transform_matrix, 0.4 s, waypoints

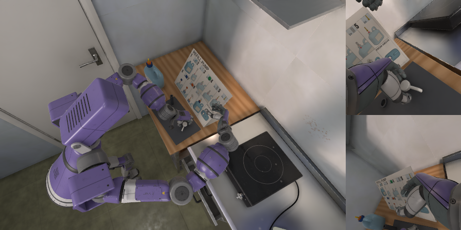R 678 -67 1053, -25 92 -29, 96 19 -22, 38, tips 15 21 124, 21 73 125, 4 74 125, -12 74 122. L 569 8 835, 0 0 -100, -99 16 0, 46, tips 15 -16 124, 24 -77 125, 6 -78 125, -10 -40 66. Base. Camera 321 -403 1870, 18 43 -88, 88 -47 -5
right matrix: 0.146 0.957 -0.252 0.678 0.336 0.192 0.922 -0.067 0.930 -0.219 -0.293 1.053; gripper: 0.038; thumb: 0.015 0.021 0.124; index: 0.021 0.073 0.125; middle: 0.004 0.074 0.125; ring: -0.012 0.074 0.122
left matrix: -0.156 -0.988 0.000 0.569 -0.988 0.156 0.001 0.008 -0.001 0.000 -1.000 0.835; gripper: 0.046; thumb: 0.015 -0.016 0.124; index: 0.024 -0.077 0.125; middle: 0.006 -0.078 0.125; ring: -0.010 -0.040 0.066
base: 0.000 0.000 0.000

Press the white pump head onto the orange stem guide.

right matrix: 0.146 0.957 -0.252 0.678 0.336 0.192 0.922 -0.067 0.931 -0.219 -0.293 1.053
left matrix: -0.156 -0.988 0.002 0.570 -0.988 0.156 0.000 0.008 0.000 -0.002 -1.000 0.833; gripper: 0.043; thumb: 0.015 -0.018 0.124; index: 0.024 -0.075 0.125; middle: 0.006 -0.075 0.125; ring: -0.010 -0.040 0.067
